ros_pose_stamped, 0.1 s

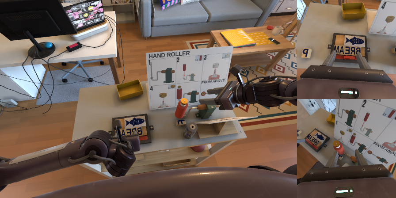R 421 -290 215, 51 44 -74, 64 -77 -1, 54. L 349 53 103, 63 0 -77, 0 -100 0, 66. Base. Head -8 56. Camera 124 -12 693, 55 -8 -83, -14 -99 0
right_pose: {position: {x: 0.4212, y: -0.2903, z: 0.2152}, orientation: {x: -0.877, y: -0.317, z: -0.337, w: 0.127}}
right_gripper: {position: 0.0542}
left_pose: {position: {x: 0.3487, y: 0.0530, z: 0.1027}, orientation: {x: 0.942, y: -0.001, z: 0.336, w: 0.001}}
left_gripper: {position: 0.0661}
base: {forward: 0.0000, left: 0.0000, turn_left: 0.000}
head: {pan: -0.140, tilt: 0.976}

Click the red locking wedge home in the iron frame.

right_pose: {position: {x: 0.4213, y: -0.2903, z: 0.2152}, orientation: {x: -0.878, y: -0.317, z: -0.336, w: 0.127}}
left_pose: {position: {x: 0.3493, y: 0.0696, z: 0.1403}, orientation: {x: 0.941, y: -0.001, z: 0.338, w: 0.000}}
base: {forward: 0.0001, left: -0.0001, turn_left: 0.000}
